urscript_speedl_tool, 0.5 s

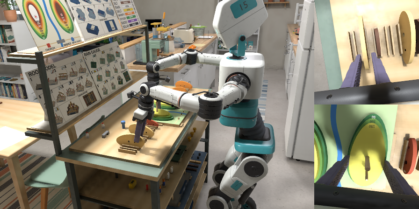R -38 645 1496, 0 100 0, -45 0 -89, 88. L -113 636 1157, -24 97 9, 37 0 93, 26. Base. Camera 1574, -1 38 93, 100 4 0

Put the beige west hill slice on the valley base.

speedl(in_tool([0.000, -0.001, 0.001, 0.00, 0.00, 0.00]), a=5) # right
rq_move(52) # right
speedl(in_tool([0.000, 0.000, 0.000, 0.01, 0.00, 0.00]), a=5) # left
rq_move(255) # left
set_base([0.000, 0.000, 0.000])
